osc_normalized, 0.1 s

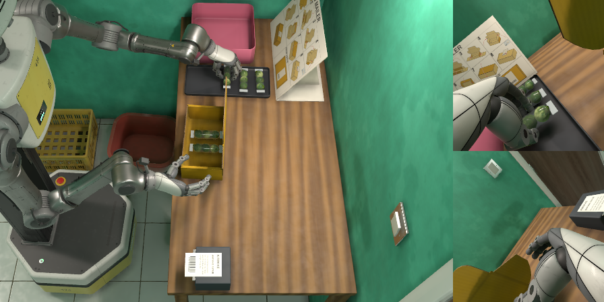R 591 -104 992, 60 77 -22, 72 -64 -26, 79, tips 11 3 134, 25 98 136, 7 98 136, -12 99 131. L 676 400 846, 11 0 -99, -99 1 -11, 27, tips 15 -28 134, 25 -70 135, 6 -71 135, -12 -70 132. Base. Camera 668 -899 2418, 1 52 -85, 100 4 4

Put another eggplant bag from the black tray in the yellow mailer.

[0.000, 0.000, 0.000, 0.000, 0.000, 0.000, -0.53, 0.000, 0.000, 0.000, 0.000, 0.000, 0.000, 0.000, 0.000, 0.000, 0.000, 0.000, 0.000, -0.056, -0.038, 0.085, -0.001, -0.002, -0.056, 0.77, 0.000, 0.000, 0.000, 0.000, 0.000, 0.000, 0.000, 0.000, 0.000, 0.000, 0.000, 0.000, 0.000, 0.000, 0.000]
